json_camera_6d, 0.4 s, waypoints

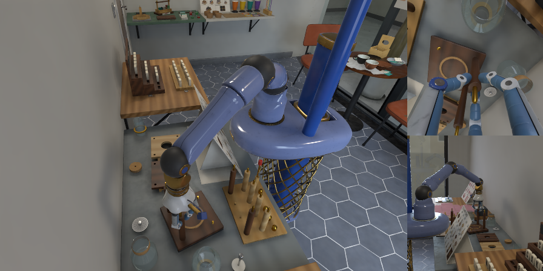R -70 256 719, -1 76 64, -96 18 -23, 15, tips 0 -16 146, 13 8 146, -14 9 146. Base. Camera 815, 2 -77 -64
{"arm": {"position": [-0.070, 0.256, 0.719], "rotation": [0.291, 0.620, -0.729, -0.957, 0.179, -0.230], "gripper": 0.015, "thumb": [0.000, -0.016, 0.146], "index": [0.013, 0.008, 0.146], "middle": [-0.014, 0.009, 0.146]}, "base": [0.000, 0.000, 0.000]}

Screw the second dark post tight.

{"arm": {"position": [-0.070, 0.255, 0.719], "rotation": [-0.594, 0.515, -0.617, -0.804, -0.395, 0.444], "gripper": 0.001, "thumb": [0.000, 0.006, 0.134], "index": [-0.014, -0.007, 0.127], "middle": [0.011, -0.009, 0.128]}, "base": [0.000, 0.000, 0.000]}
